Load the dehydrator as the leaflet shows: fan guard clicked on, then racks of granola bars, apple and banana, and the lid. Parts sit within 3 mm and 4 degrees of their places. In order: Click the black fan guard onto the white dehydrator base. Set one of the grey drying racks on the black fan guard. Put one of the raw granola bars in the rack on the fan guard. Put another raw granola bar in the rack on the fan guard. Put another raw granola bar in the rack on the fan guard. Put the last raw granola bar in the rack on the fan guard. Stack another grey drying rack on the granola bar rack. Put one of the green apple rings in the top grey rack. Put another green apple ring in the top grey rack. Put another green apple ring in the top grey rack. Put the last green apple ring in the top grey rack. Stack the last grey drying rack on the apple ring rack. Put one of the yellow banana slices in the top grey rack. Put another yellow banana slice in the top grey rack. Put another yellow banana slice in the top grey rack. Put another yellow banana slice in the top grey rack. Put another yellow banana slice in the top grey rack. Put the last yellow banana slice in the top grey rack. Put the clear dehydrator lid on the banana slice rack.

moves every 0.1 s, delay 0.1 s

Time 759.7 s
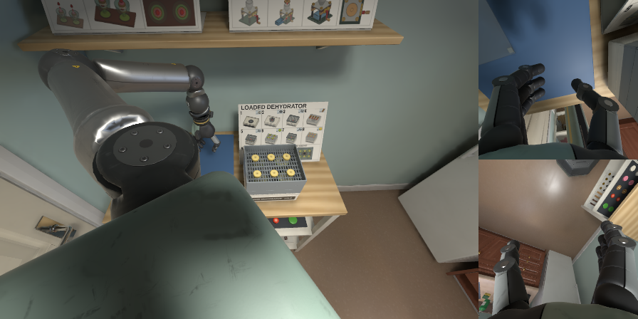C552 R630582231500600499447500585126t500425645i523574647m500574647r477574647e602498163 L462654384500600500595500468043t500531645i523470646m500470647r477470646e411552343 E558552

L455517521500492501500
L455516522501492500500e498502498
L455515522501492500500e499503500
L455514523501492500500e503503504
L455513524501492500500e507505507
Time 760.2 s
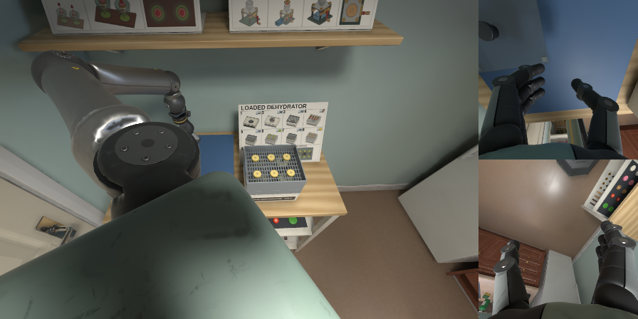C552 R630582231500600499447500585126t500425645i523574647m500574647r477574647e602498163 L437664397500600499598500482043t500531645i523470646m500470647r477470646e409551341 E558552

L455511525501492500500
L457510526500492500500
L457510526500492501500
L460510525501493501500e527506523
L465510522501494500500e529508521
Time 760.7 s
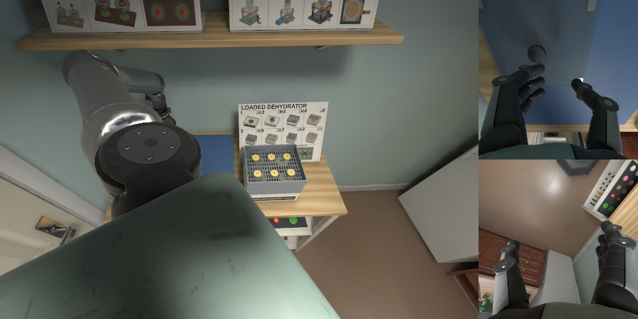C552 R630581231500600499447500585126t500425645i523574647m500574647r477574647e602498163 L413671411500600499600500498043t500531645i523470646m500470647r477470646e418554349 E558552

L476513514e525512516
L486514507501498501500
L494508502
hold
hold
